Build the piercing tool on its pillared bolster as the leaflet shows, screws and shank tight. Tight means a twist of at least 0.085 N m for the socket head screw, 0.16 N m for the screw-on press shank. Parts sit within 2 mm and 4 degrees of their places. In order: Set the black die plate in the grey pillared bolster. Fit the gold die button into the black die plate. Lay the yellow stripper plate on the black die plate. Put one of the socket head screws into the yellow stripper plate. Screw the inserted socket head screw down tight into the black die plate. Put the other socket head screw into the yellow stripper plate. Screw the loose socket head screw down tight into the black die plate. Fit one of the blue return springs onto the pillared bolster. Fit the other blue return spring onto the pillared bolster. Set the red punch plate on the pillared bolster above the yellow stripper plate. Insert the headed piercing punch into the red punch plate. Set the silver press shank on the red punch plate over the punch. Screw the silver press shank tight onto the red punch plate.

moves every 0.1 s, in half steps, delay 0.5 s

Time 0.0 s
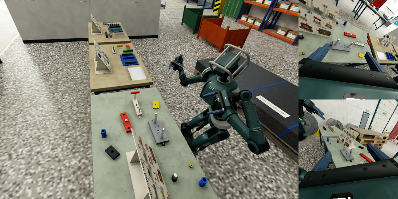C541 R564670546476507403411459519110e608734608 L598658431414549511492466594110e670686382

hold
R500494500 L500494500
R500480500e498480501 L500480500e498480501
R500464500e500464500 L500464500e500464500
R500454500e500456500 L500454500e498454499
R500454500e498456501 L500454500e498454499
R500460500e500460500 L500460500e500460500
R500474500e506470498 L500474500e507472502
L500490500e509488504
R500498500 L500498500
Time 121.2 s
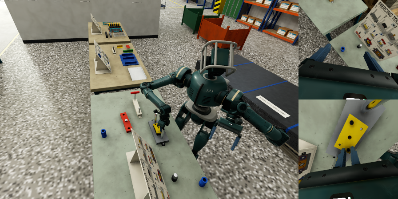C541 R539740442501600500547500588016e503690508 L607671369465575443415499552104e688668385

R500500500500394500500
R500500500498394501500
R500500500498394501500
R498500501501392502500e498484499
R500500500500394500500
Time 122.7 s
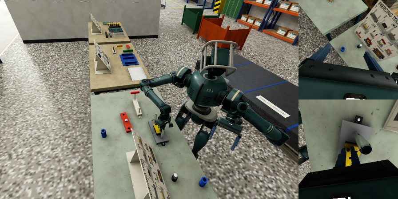C541 R539740442501600501436501423016e502682507 L607671369465575443415499552104e689668385

R500500500500394500500
R500500500500394500500
R500500500500394500500
R500500500500394500500e499488498
R498500501500402500500
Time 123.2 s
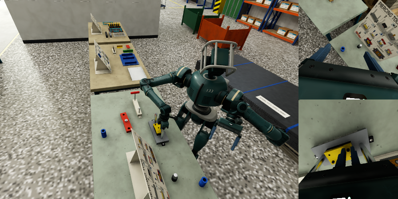C541 R539740442501600500530500405016e502680507 L607671369465575443415499552104e689668385

R500500500500440500500
R500500500500478500500
hold
R500500500500500500484
hold
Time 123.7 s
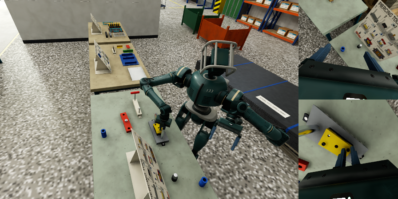C541 R539740442501600500599499484016e501678507 L607671369465575443415499552104e688668385

hold
hold
hold
hold
R500500500500546500500
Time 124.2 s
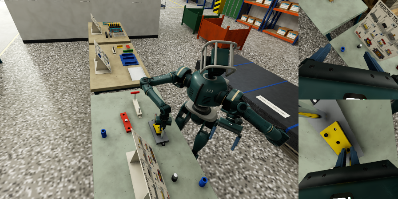C541 R539740442501600500600499502009e501678507 L607671369465575443415499552104e688668385

R500500500500590500500
R500500500500604500500
R500500500500606500500
R500500500500606500500
R500500500500606500500e500500500
R500500500500606500500
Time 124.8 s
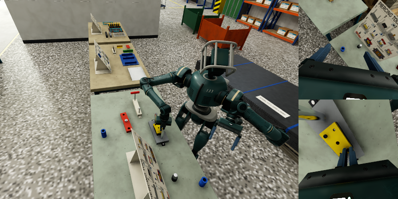C541 R539740442501600500598499478008e501678507 L607671369465575443415499552104e688668385

R500500500499606498500
R500500500499604498500
R500500500500606500500
R500500500500606500500
R500500500500606500500
